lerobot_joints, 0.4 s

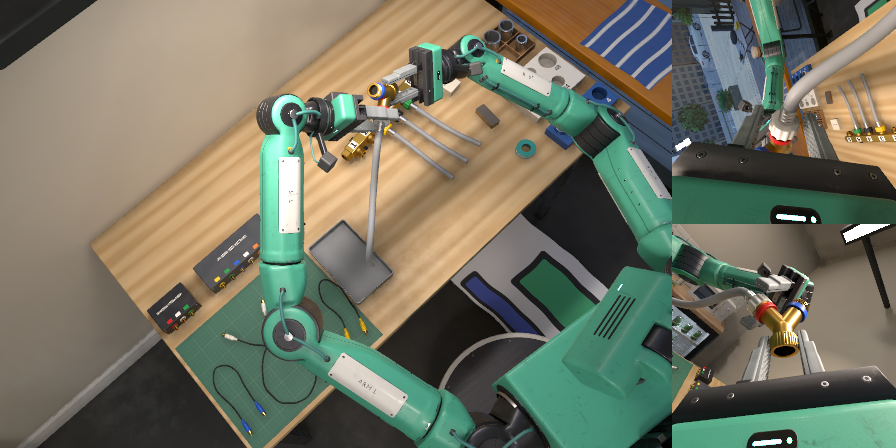R joints 75 24 -48 77 -25 47 -129, 687 -3 1337, -3 94 34, 48 -28 83, 33. L joints 107 26 -75 61 -33 90 -161, 637 51 1347, -29 -80 -53, 40 40 -82, 50. Torso joints 616. Camera 150 370 2332, 35 -12 -93, -57 -82 -11
{"right_j1.pos": 74.9, "right_j2.pos": 24.1, "right_j3.pos": -48.0, "right_j4.pos": 77.3, "right_j5.pos": -24.7, "right_j6.pos": 46.7, "right_j7.pos": -129.2, "right_grip.pos": 30, "left_j1.pos": 107.3, "left_j2.pos": 25.6, "left_j3.pos": -74.7, "left_j4.pos": 61.2, "left_j5.pos": -33.2, "left_j6.pos": 90.1, "left_j7.pos": -161.2, "left_grip.pos": 46, "t1.pos": 615.6}

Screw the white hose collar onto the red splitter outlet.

{"right_j1.pos": 74.4, "right_j2.pos": 24.1, "right_j3.pos": -47.8, "right_j4.pos": 77.8, "right_j5.pos": -24.5, "right_j6.pos": 46.5, "right_j7.pos": -129.5, "right_grip.pos": 0, "left_j1.pos": 82.6, "left_j2.pos": 28.2, "left_j3.pos": -58.7, "left_j4.pos": 71.4, "left_j5.pos": -4.0, "left_j6.pos": 70.5, "left_j7.pos": -155.5, "left_grip.pos": 46, "t1.pos": 619.6}
